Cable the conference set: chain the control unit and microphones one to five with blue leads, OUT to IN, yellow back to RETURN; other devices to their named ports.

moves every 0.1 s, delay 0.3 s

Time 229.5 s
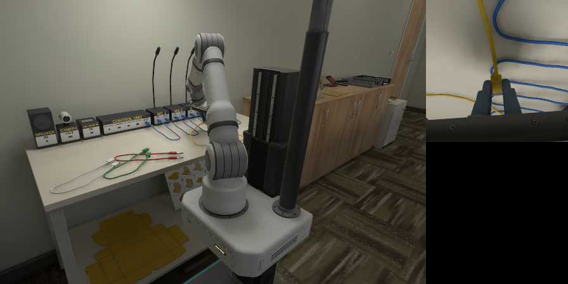C523 R489609584525591534419500559015e495508486

R445500491500474500500
R444500492500474500500
R444500492500473500500
R445500492500473501500
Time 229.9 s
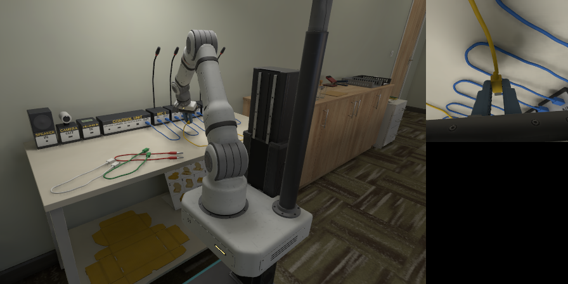C523 R465609580510590541403501523015e489506482

R445500492499473501500
R445499491500473500500
R445499491500473500500
R445500492500474500500
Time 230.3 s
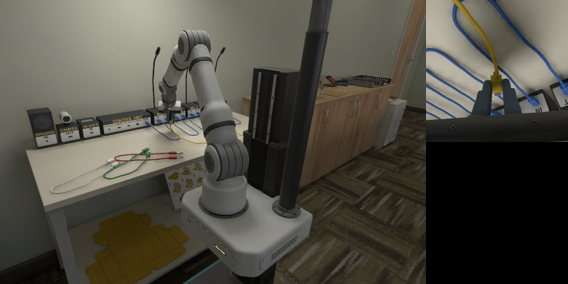C523 R441609575493591542401500484015e482508481

R449505497500477500500
R457511504500482500500
R468514509500489501500
R479515511500495501500
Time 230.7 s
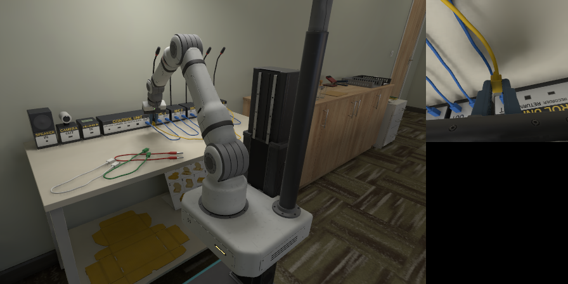C523 R415610571477591535417501444015e475513483

R489511509
R497505505
hold
hold
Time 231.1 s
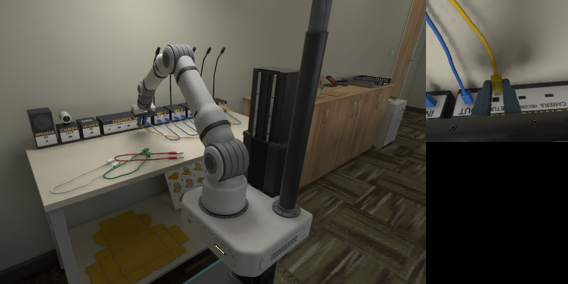C523 R405615575473591532423500436015e469521488

R500500500
R499500504
R498500510
R497501513
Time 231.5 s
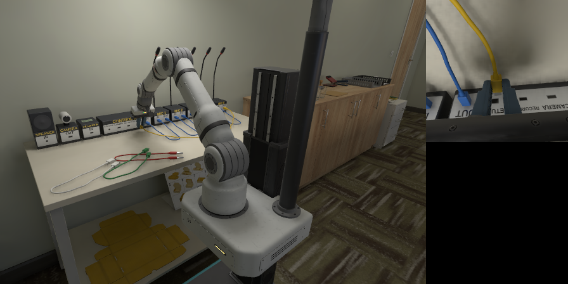C523 R405616576473591532423500436015e469521488

R495501511
R494499509
R494500508
R496500506
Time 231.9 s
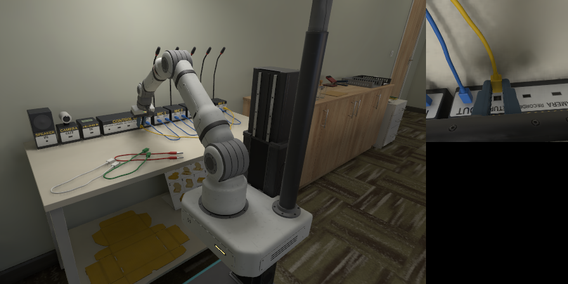C523 R403616580473591532423500436015e468525491

hold
hold
hold
R497500504
